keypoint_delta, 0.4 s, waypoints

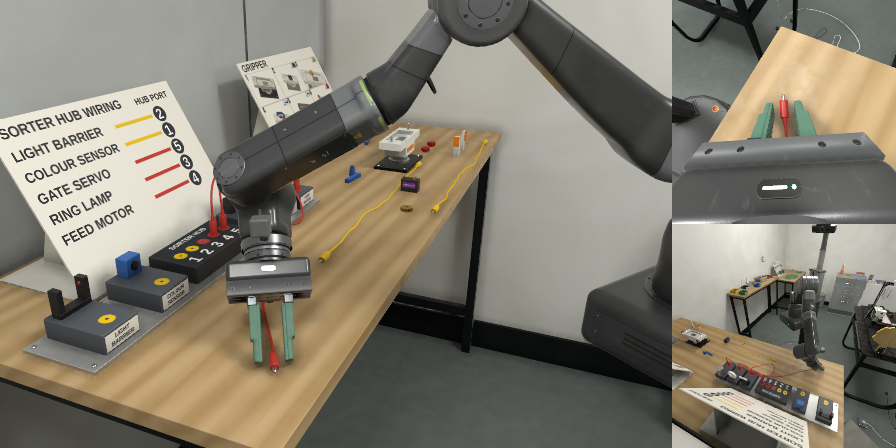R -79 449 642, 10 73 -68, -99 0 -15, 28. Base. Camera 465, 0 39 92, 100 0 0

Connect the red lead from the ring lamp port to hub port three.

R501500500470500496526500504 B500500500
